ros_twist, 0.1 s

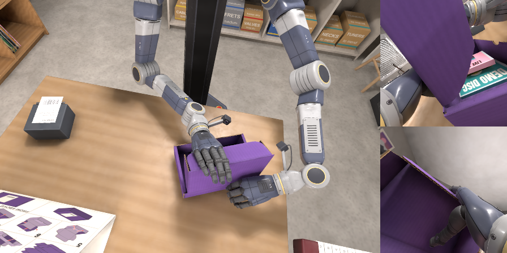R 631 -10 932, 92 17 -34, 34 7 94, 96, tips 15 -25 115, 21 119 116, 4 119 117, -13 120 114, -28 114 95. L 633 53 806, -2 -48 -87, -21 86 -47, 0, tips 15 -44 123, 22 -53 126, 4 -50 125, -13 -51 122, -28 -53 109. Base. Camera 786 -120 1475, -50 6 -86, 3 100 5

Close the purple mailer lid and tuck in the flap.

right_twist: {linear: {x: 0.000, y: 0.000, z: 0.000}, angular: {x: 0.00, y: 0.00, z: 0.00}}
right_gripper: {position: 0.096}
right_thumb: {thumb_x: 0.000, thumb_y: 0.000, thumb_z: 0.000}
right_index: {index_x: 0.000, index_y: 0.000, index_z: 0.000}
right_middle: {middle_x: 0.000, middle_y: 0.000, middle_z: 0.000}
right_ring: {ring_x: 0.000, ring_y: 0.000, ring_z: 0.000}
right_little: {little_x: 0.000, little_y: 0.015, little_z: -0.013}
left_twist: {linear: {x: 0.000, y: 0.000, z: 0.000}, angular: {x: 0.00, y: 0.00, z: 0.00}}
left_gripper: {position: 0.000}
left_thumb: {thumb_x: 0.020, thumb_y: -0.120, thumb_z: -0.044}
left_index: {index_x: -0.003, index_y: 0.062, index_z: -0.021}
left_middle: {middle_x: 0.011, middle_y: 0.036, middle_z: -0.017}
left_ring: {ring_x: 0.000, ring_y: 0.000, ring_z: 0.000}
left_little: {little_x: 0.000, little_y: 0.000, little_z: 0.000}
cmd_vel: {linear: {x: 0.000, y: 0.000}, angular: {z: 0.00}}
